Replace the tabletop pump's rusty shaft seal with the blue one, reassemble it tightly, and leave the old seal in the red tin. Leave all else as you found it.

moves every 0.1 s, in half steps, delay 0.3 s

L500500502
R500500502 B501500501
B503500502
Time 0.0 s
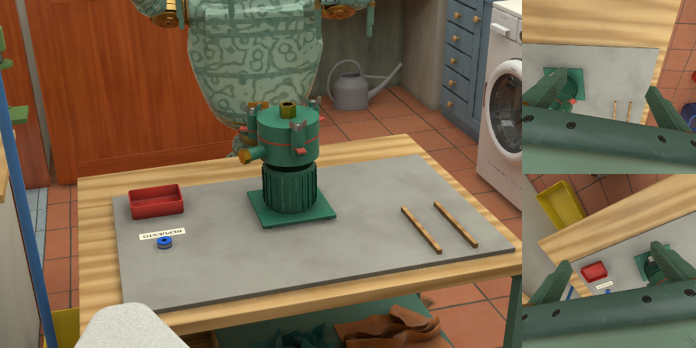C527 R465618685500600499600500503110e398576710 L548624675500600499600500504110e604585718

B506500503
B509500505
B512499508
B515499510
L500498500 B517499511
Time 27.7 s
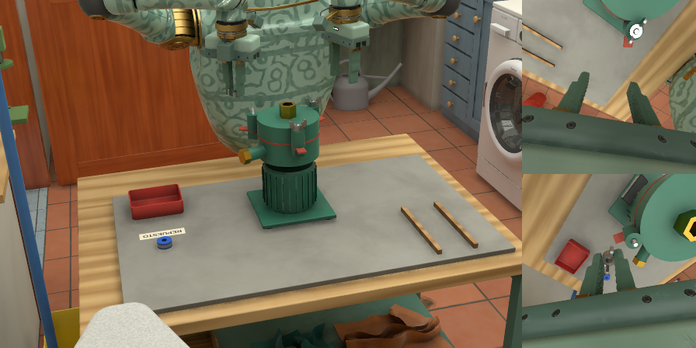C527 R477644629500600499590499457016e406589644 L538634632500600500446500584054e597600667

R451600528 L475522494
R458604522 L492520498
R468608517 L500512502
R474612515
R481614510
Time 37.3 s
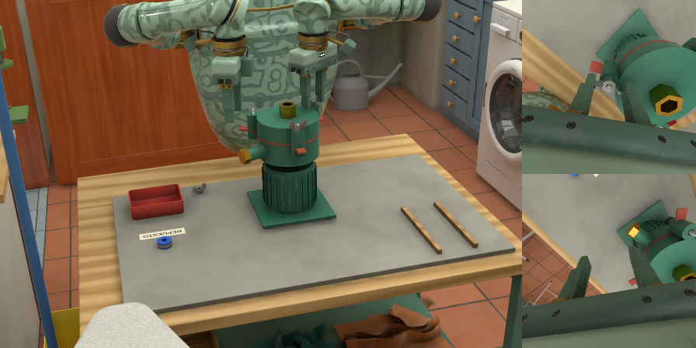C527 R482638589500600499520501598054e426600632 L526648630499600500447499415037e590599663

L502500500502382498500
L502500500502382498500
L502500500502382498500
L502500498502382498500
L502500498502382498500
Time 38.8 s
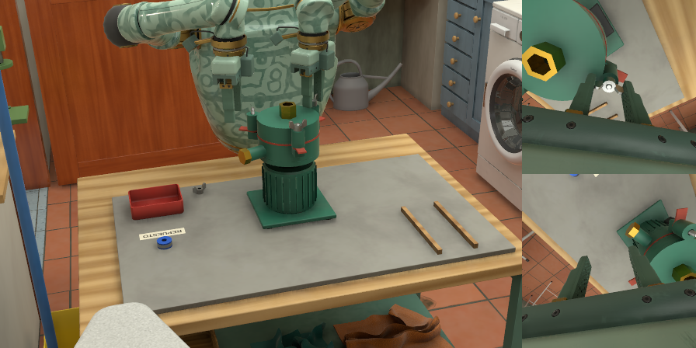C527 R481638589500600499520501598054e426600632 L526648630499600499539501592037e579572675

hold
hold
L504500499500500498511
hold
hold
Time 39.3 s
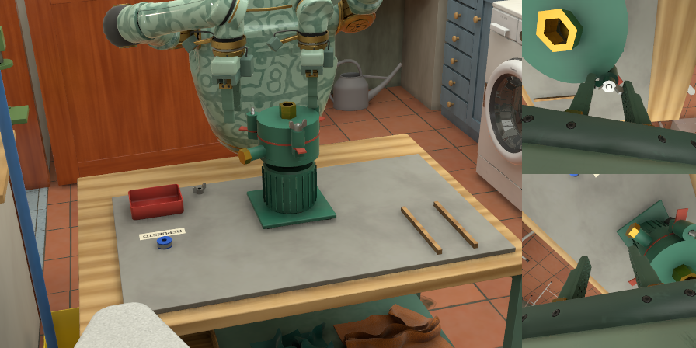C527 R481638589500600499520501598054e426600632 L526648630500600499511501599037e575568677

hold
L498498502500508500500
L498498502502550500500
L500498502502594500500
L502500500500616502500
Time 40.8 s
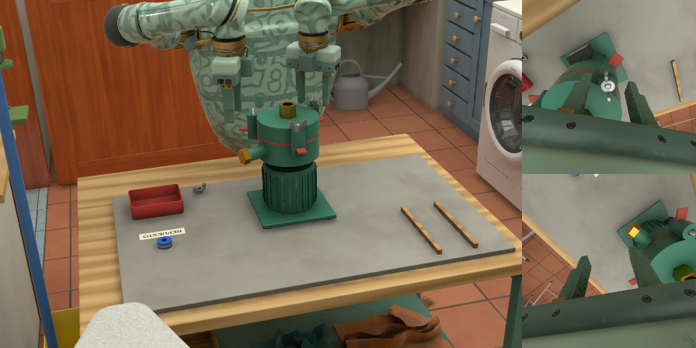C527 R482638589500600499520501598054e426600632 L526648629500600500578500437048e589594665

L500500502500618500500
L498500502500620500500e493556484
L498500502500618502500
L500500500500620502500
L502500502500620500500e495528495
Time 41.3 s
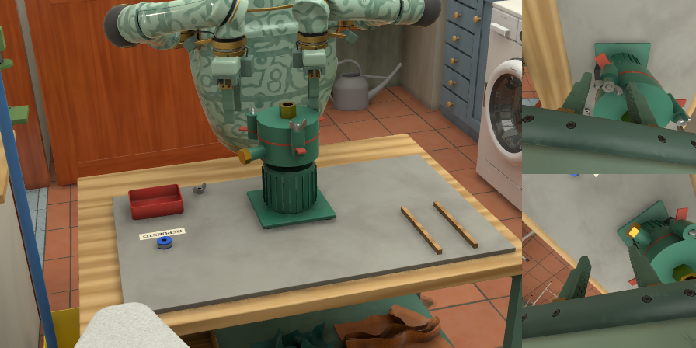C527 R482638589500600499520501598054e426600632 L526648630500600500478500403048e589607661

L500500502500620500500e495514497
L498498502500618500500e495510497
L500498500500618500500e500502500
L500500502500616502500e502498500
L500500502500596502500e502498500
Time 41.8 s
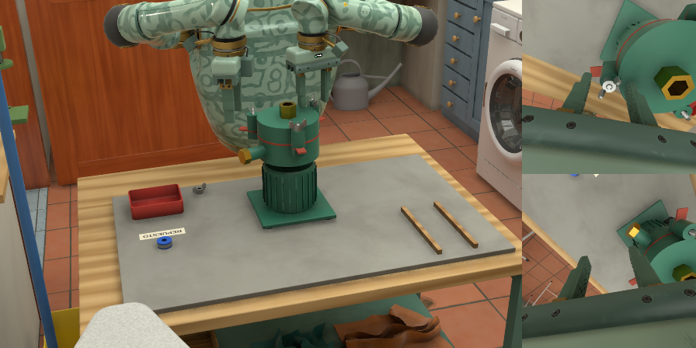C527 R482638589500600499520501598054e426600632 L526648629500600500403500477048e587615659

L500500502500574502460e502498500
L500498500500540500460
L500498500498512500466
hold
L502498500500492500500
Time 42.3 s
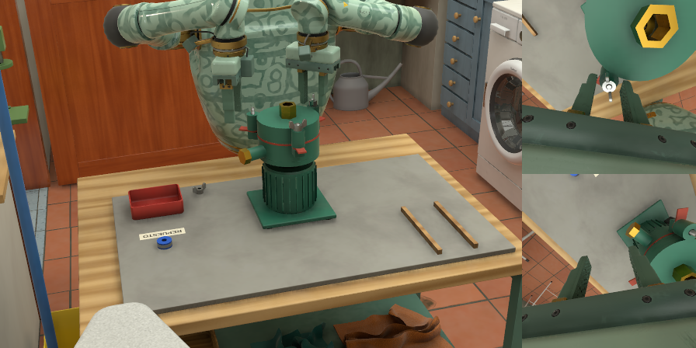C527 R482638589500600500520501598054e426600631 L526648629500600500415500552016e588615659

L502498502500450500500
L502498502500404498500
L502498500500382498500
L502498500500378498500
L502498500500380498500
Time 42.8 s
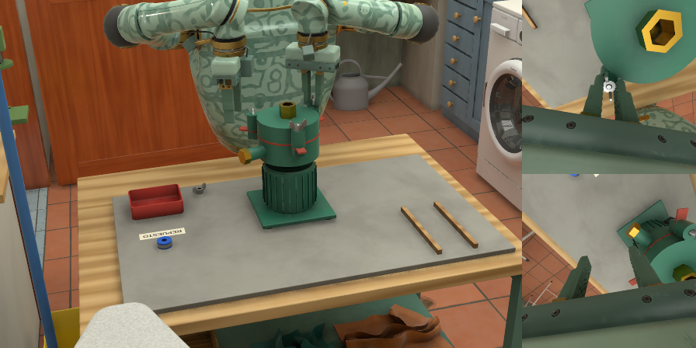C527 R482638589500600500520501598054e426600632 L526648629500600500402500520016e589610660

L502498500500378498500
L502498500500380498500
L502498500500378498500
L502498500502378498500
L502498500502378498500
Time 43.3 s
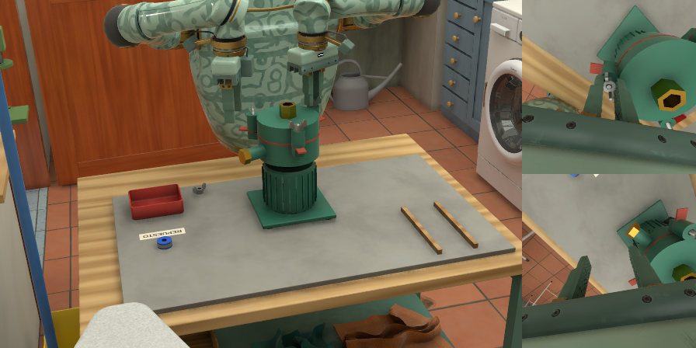C527 R482638589500600500520501598054e426600631 L526648630499600500439499421016e589596664

L502498500500378498500
L502498500500378498500
L502498500500378498500
L502498498500378498500
L502498498502378498500e479468514
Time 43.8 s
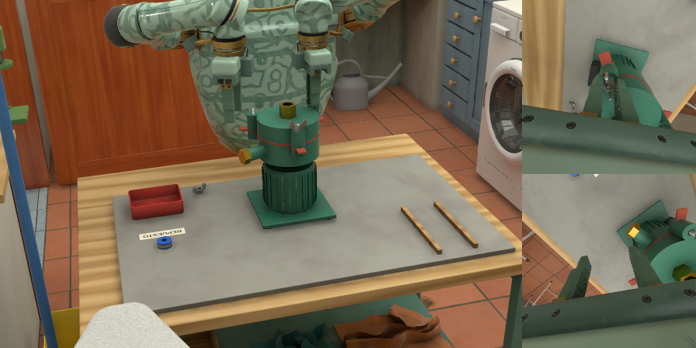C527 R482638589500600500520501598054e426600631 L526648630499600500545500410016e586583669

L502498498502378498500e489486506
L502498498500378498500e498496502
L502498498500378498500e498498502
L502498498500378498500e498498502
L502498498498378498500e500500500
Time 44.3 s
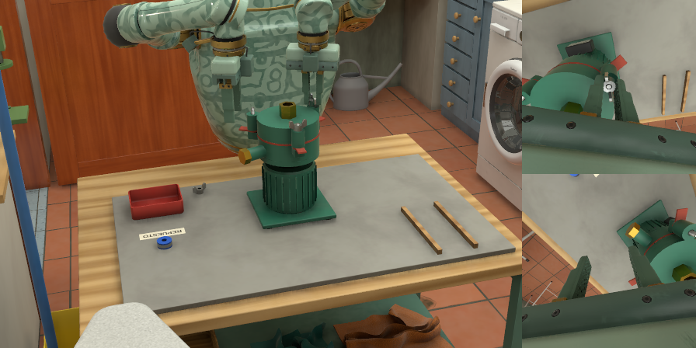C527 R481638589500600500520501598054e426600632 L526648630500600500600500501016e582576672

L502498498498378498500e498496502
L502498498500378498500
L502498498500386498500
L504498499498398498500
L504498499498438498500
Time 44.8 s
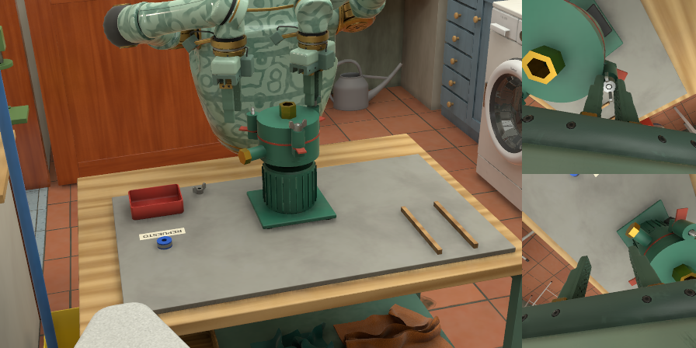C527 R482638589500600499520501598054e426600632 L526648630499600500544500590016e580574673

hold
hold
L504498499500498498500
hold
hold
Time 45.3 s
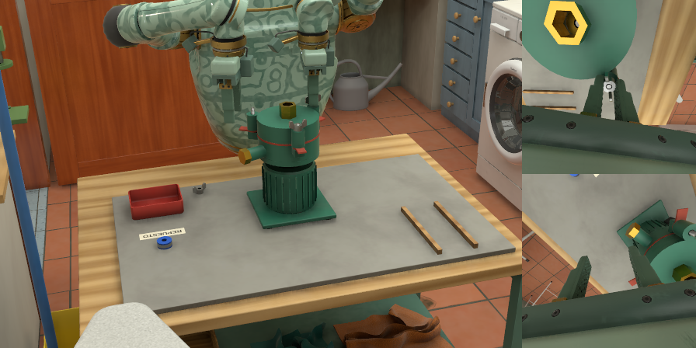C527 R481638589500600500520501598054e426600632 L526648630500600500497500600016e576569676

L504498499498500500532
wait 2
L500500500
L498500502500506498500
L500500502500546500500
L500500502502590500500
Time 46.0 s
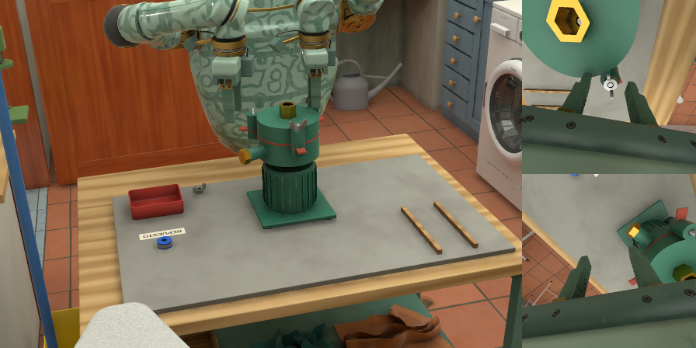C527 R482638589500600500520501598054e426600632 L526647629500600499497501600048e576569676

L502500502502608500500
L500500500500612502500
L500498502500614502500
L500500502500612500500
L500500502500612500500
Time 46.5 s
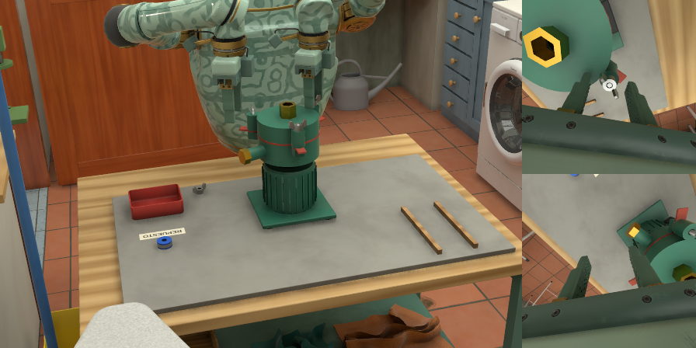C527 R482638589500600500520501598054e426600632 L526648629500600500558500581048e583578671

L498500502500612500500
L498498502500614502500
L500498502500612502500
L500500502500612500500
L500500502500612500500
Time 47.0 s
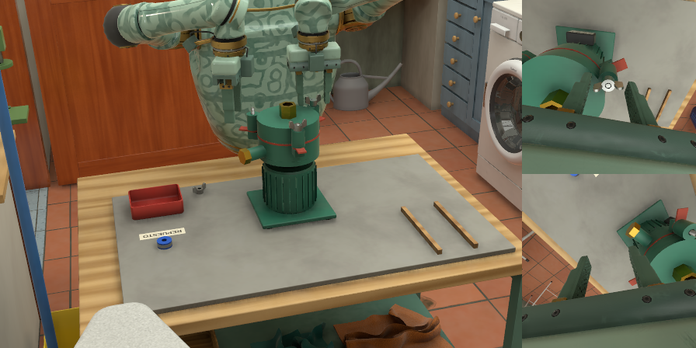C527 R482638589500600500520501598054e426600632 L526648629500600500599500489048e588591666

L500500502500614500500
L500500502500614500500
L500500502500614500500
L500500502500612502500
L500500502500612502500e494550489
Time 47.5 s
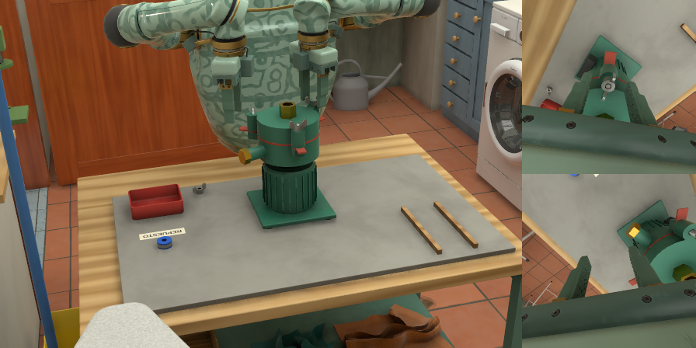C527 R482638589500600500520501598054e426600632 L526648629500600500540500408048e589603662

L500500502500614500500
L500500502500612500500e490534492
L500498500500606502500e497514497
L500498500500574502500
L500498502498540500460e500494500
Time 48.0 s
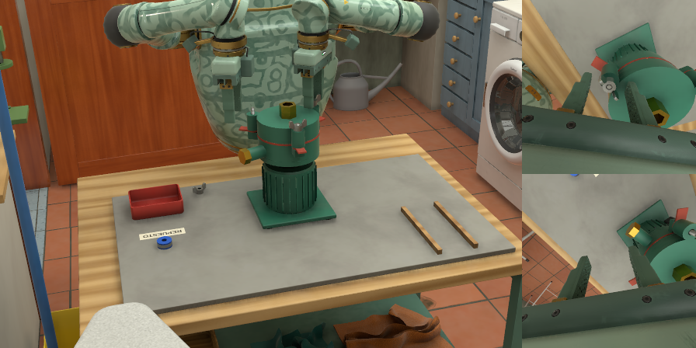C527 R482638589500600499520501598054e426600632 L526648630500600501439501421048e588614659

L500500502498516500460
L500500502500504500460
L500498500500500500490
L500498500500492500490
L500498500500450500490
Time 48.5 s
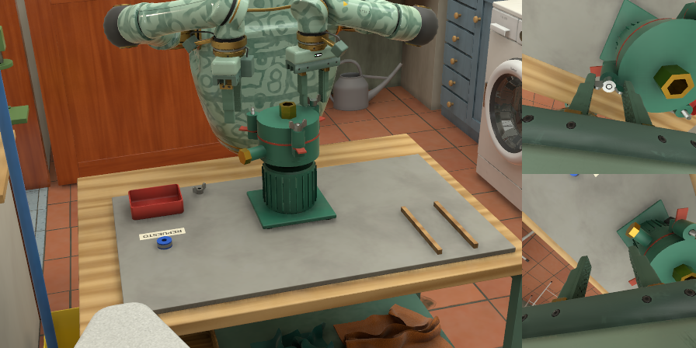C527 R481638589500600500520500598054e426600631 L526648629500600500409500458037e588614659

L502498500500406500500
L502498500500384498500
L502498500500380498500e505448513
L502498500500380498500
L502498500500380498500
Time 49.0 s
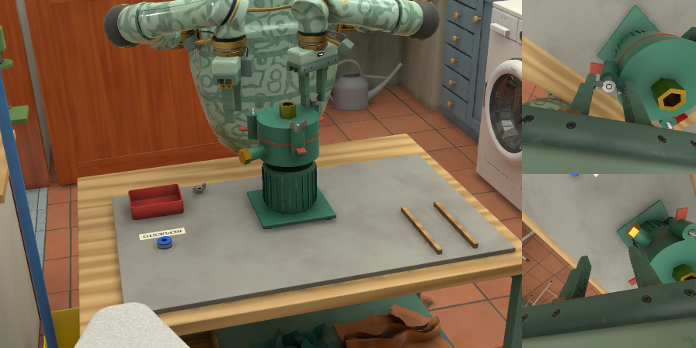C527 R482638589500600499520501598054e426600632 L526648629500600500437500422037e589607661

L502498500500378498500
L502498500502378498500
L502500500502378498500
L502500500502378498500e484454515
L502500500502380498500
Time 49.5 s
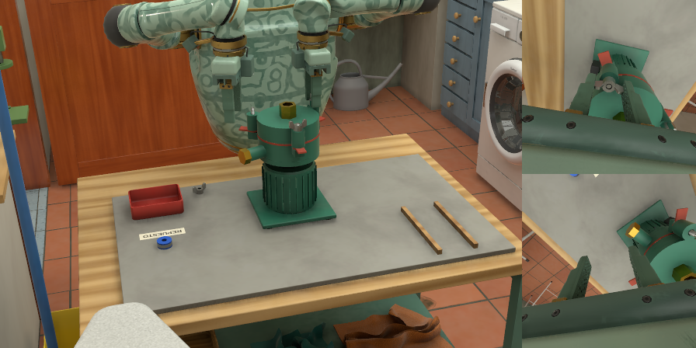C527 R482638589500600500520501598054e426600632 L526648630499600499532500405037e589596664

L502500500500378498500
L502500498500378498500
L502498498500380498500
L502494498500388498500e480468516
L502490498500402498500e494488507
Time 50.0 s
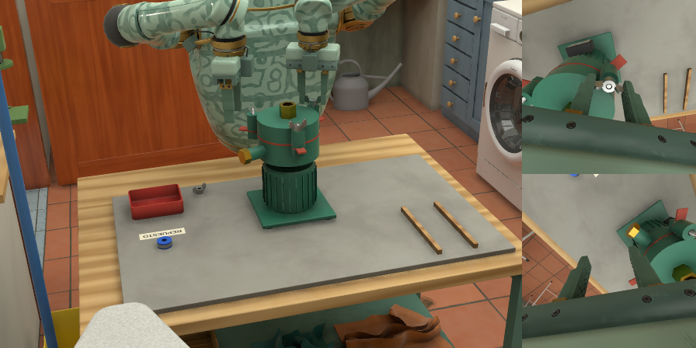C527 R482638589500600500520501598054e426600632 L526647630499600500600501498037e584580670

L502492500500438500500e502500500
hold
hold
hold
R543488509 L506462499
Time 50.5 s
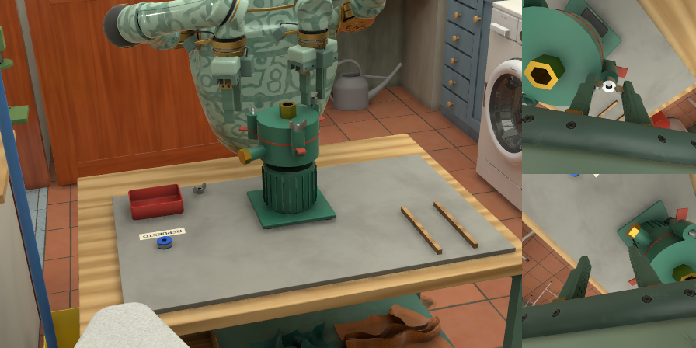C527 R481638589500600499520501598054e426600632 L526646630499600500571500571037e582576672

R586478519 L516436499
R613476527 L555472502
R621480528 L587528503500500500500
R608496522 L600562501
R582512516 L596570501
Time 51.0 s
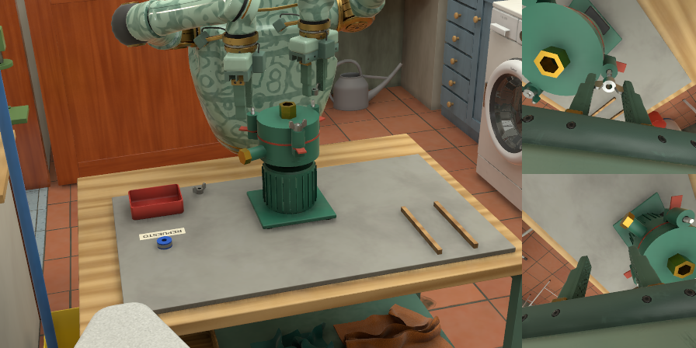C527 R493636591500600500520500598054e438598631 L529638629499600500571501571037e586574676

R543522511 L594574502
R513520505 L592574502
R500514502 L592576502
L592578502
L588578501
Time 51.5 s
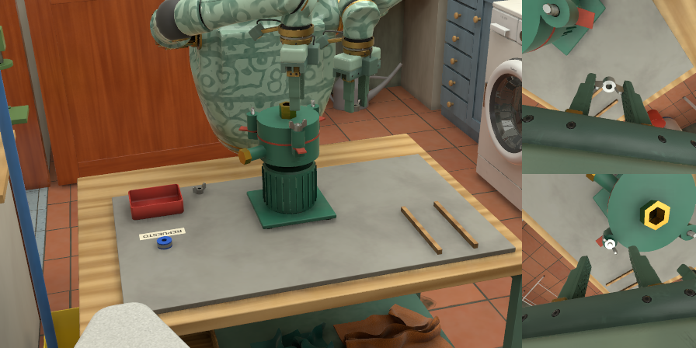C527 R515637596499600500520500598054e453599631 L555656630499600500570500571037e606586680

L585578502
L584580502
L584584500
L580586499
L573588502
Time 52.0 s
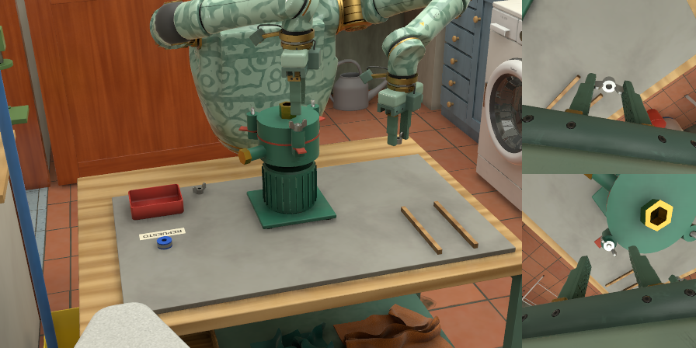C527 R515638596500600500520500598054e453599631 L577676630499600500570500571037e618598685

L549578500
L527566500
L510546500
L500526500498500500500
L498510500
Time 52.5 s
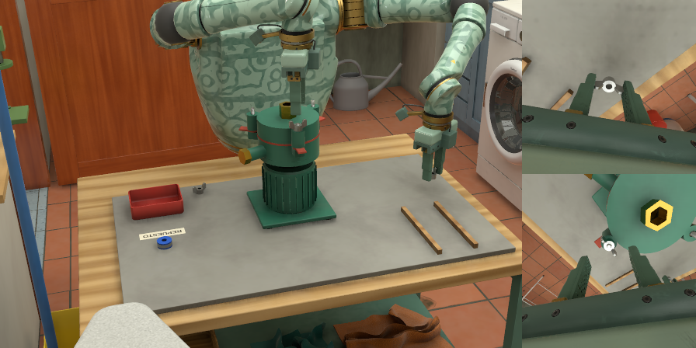C527 R515638596500600500520500598054e453599631 L597701631500600501570500571037e625615689

hold
hold
R500530498500498500500 L498502502500500500517
R498558500500496500500 L498500502
R498554500500496500500
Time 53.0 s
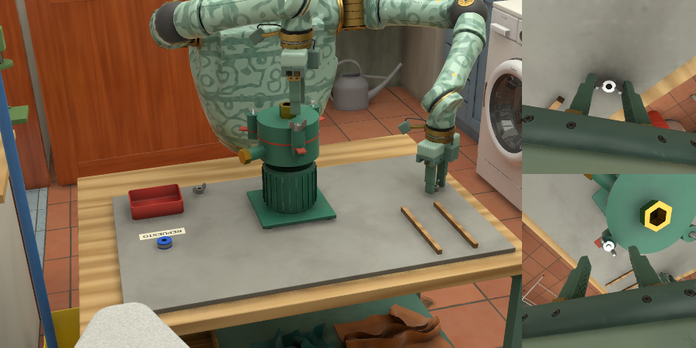C527 R515638596500600500520500598054e453599631 L598706630500600500570500571037e625617688

R500532502500498500460 L500496500
R500514502500500500460
R500504502500500500460
R498500502500500500476
hold
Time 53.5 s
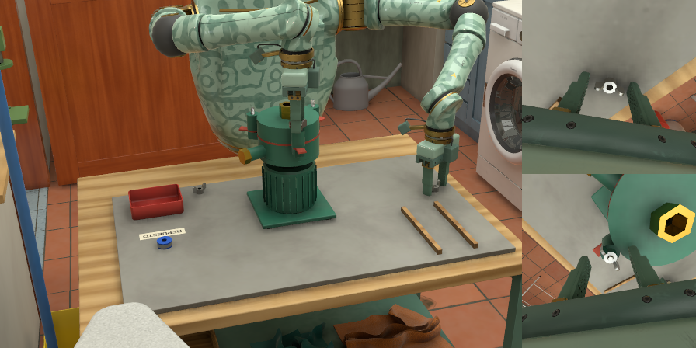C527 R514649596500600500518500598040e451606629 L598706630500600500571500571054e625617688

hold
R498498500500492500500 L498492500500504500500
R498498500500450500500 L498458500500522500500
R498498500500406500500 L498420502500548500500
R498498500500384500500 L494398501500578500500e508458520
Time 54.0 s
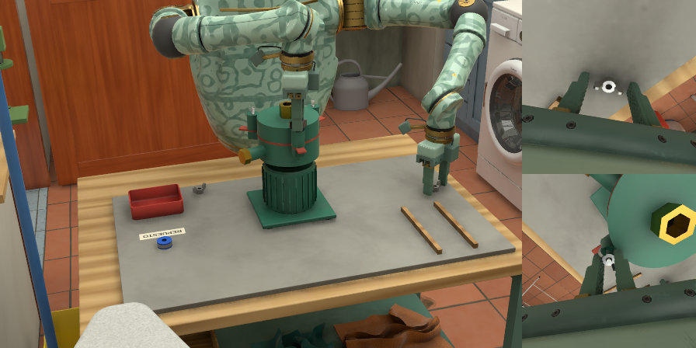C527 R515649596500600500517500598016e451606629 L598706631500600500570500571054e625617689

R498498498498380500500 L490392500500600500500e503458515
R498498498498380500500 L484390499500610500500
R498498498498380500500 L478390499502614500504
R498498498498380500500 L469392499502614500500
R498498498498378500500 L462394498500614500500
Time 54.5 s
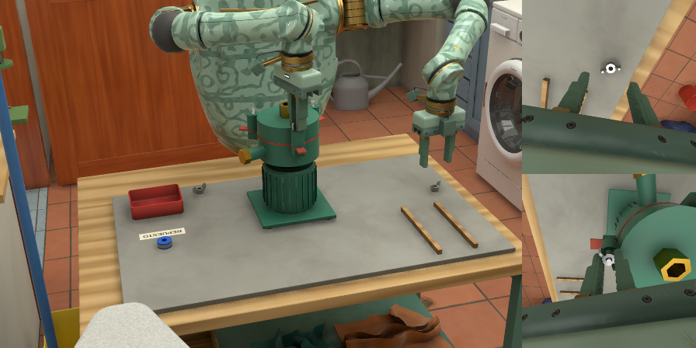C527 R515649596500600500442500581016e451603629 L597686630500600499597500525054e627609693

R498498498498380500500 L451400498500614500500
R498498498498380500500 L441404497500614500500
R498498498498380498500 L431414497500612500500
R498498498500380498500 L425424496500608500500
R498498498500380500500 L425440496500588500500
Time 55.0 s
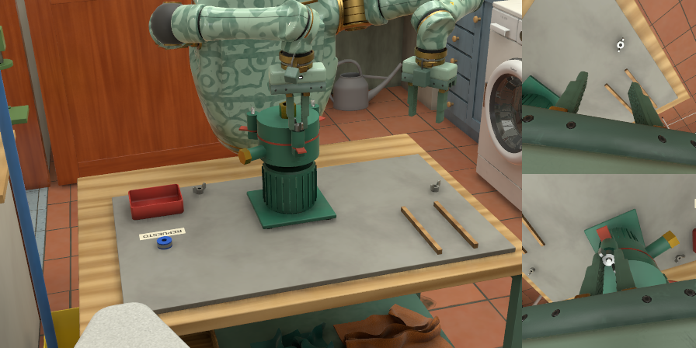C527 R514649597500600500404500472016e451599631 L587655630500600500561500421058e623600691

R500498498498380500500 L429456497500564500500
R500498498498380500500 L447476499500534500500
R500498498498380500500 L467488499
R500498498500380500500
R500498498500378500500 L496498501
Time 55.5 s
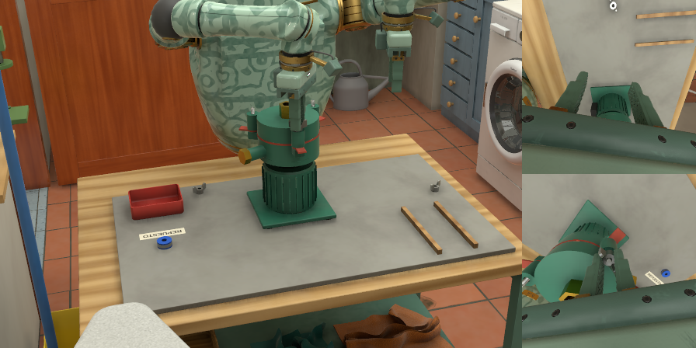C527 R514649596500600500482500402016e451596631 L568638629500600500485500401058e614595682

R500498500500378498500
R500498500500380498500
R498498500498382500500
R498498500498388500500
R498498500500420500500
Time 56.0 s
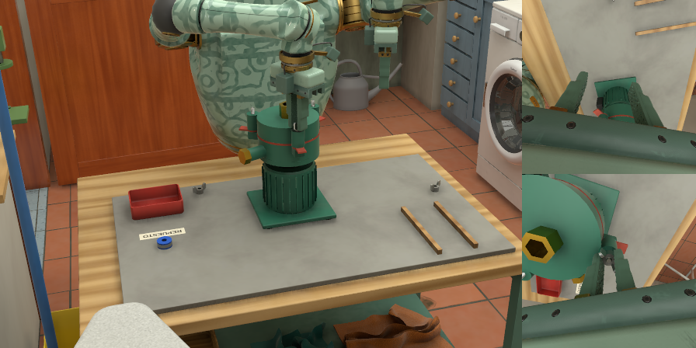C527 R514649596500600500581500442016e452594632 L565637629500600500484500401058e613594681

R498498500500458500500
R498498500500484500500
hold
hold
R498498500500500500532
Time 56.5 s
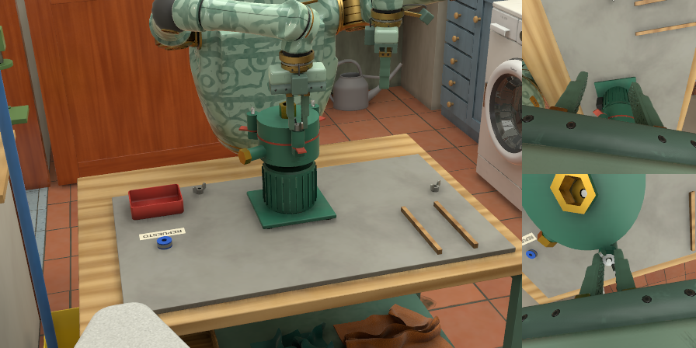C527 R515649596500600500599500510016e452593632 L565637628500600500484500401058e613594681

hold
hold
hold
R502498502500510500500
R502500502500550500500
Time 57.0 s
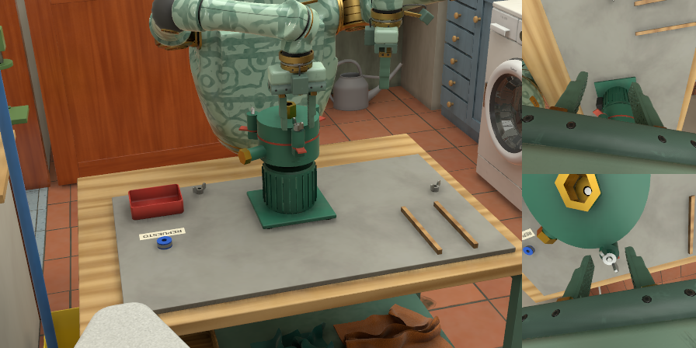C527 R514649596500600500599500512048e452593633 L565637628500600500484500401058e613594681

R500500500500594500500
R500500500500616500500
R500498502500618500500
R500498502500618500500e495512495
R500498502500620500500
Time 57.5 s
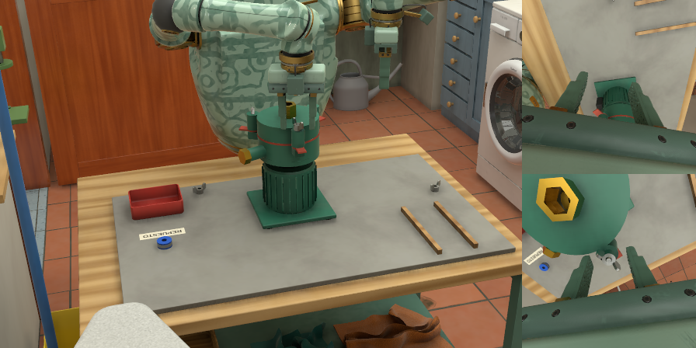C527 R514649596500600500594500465048e452594632 L565637628500600500484500401058e613594681

R500500502500620500500
R500500502500618500500
R500500502500620500500
R500498502500620500500
R500498500500618500500
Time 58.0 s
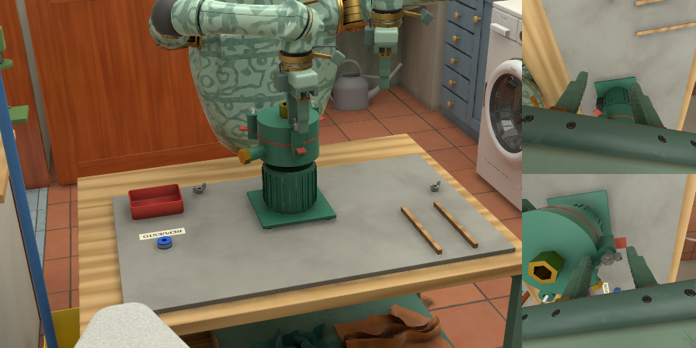C527 R514649596500600500521500402048e451596631 L565637628500600500484500401058e613594681

R498500500500618500500
R500500502500620500500
R500498502500620500500
R500498502502620500500e501514496
R500498500502620500500
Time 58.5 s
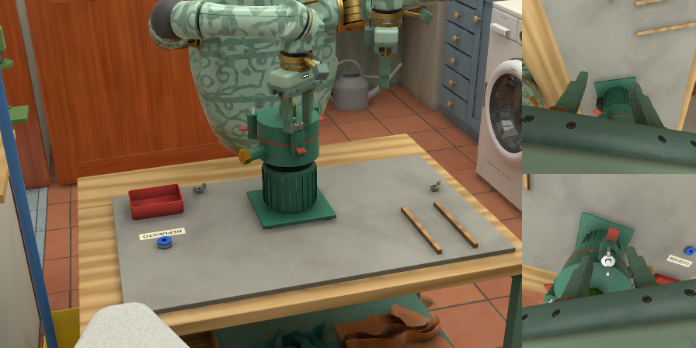C527 R514649596501600500415500448048e450598631 L565637628500600500484500401058e613594681

R500500500500618500500
R500500502500620502500
R500500502500620500500
R500500502500618500500
R500498502500620500500
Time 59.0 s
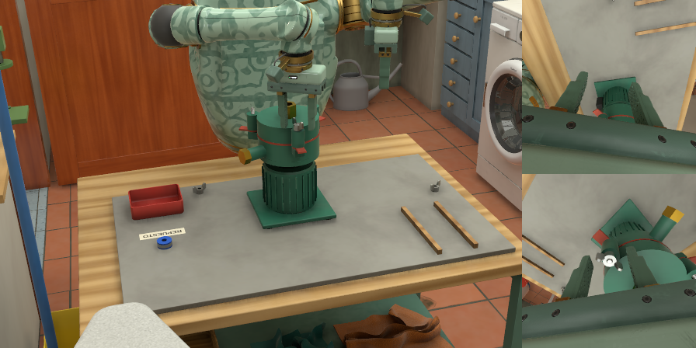C527 R514649596500600500416500554048e451601630 L565637628500600500484500401058e613594681

R500498502500620500500e503520495
R500500502500620500500
R500500500502612500500
R500498502502584500500
R500498502500550500460
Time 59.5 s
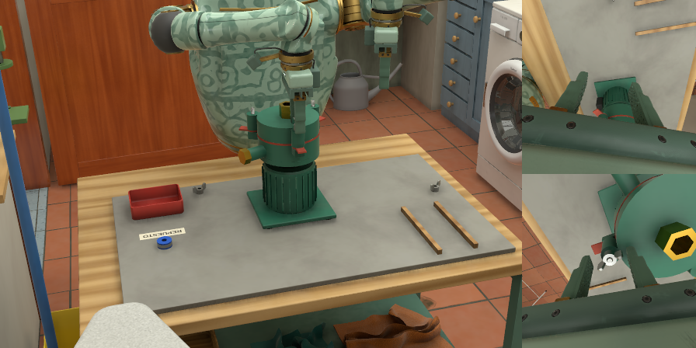C527 R514649596500600499512501599048e451606629 L565637628500600500484500401058e613594681

R500498502498524500460
R500500502500508500460
R500500502500500500482
R498500500500490500500
R498500500500450500500
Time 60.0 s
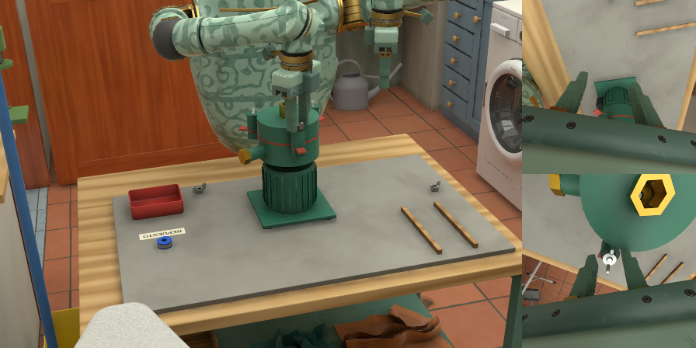C527 R515649596500600499563500578016e451607628 L565637628500600500484500401058e613594681

R498500500500406500500
R498500500500384500500
R498500500500380500500
R498500500500380500500
R498500500498380500500
